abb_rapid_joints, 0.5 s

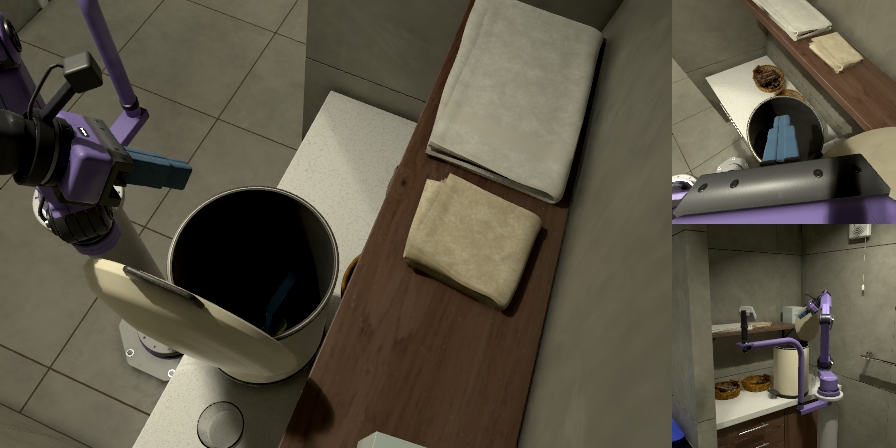R joints 33 12 -23 91 51 102 84, 339 -65 545, 56 51 -65, 81 -49 32, 0. Camera 580 -294 1039, -10 44 -89, 92 38 9
MoveAbsJ [32.6,12.1,-23.4,90.8,50.8,102.2,84.3], vmax, fine, tool0;
g_MoveTo 0.0;

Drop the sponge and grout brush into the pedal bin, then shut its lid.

MoveAbsJ [44.1,17.6,-12.4,68.0,57.7,107.0,96.8], vmax, fine, tool0;
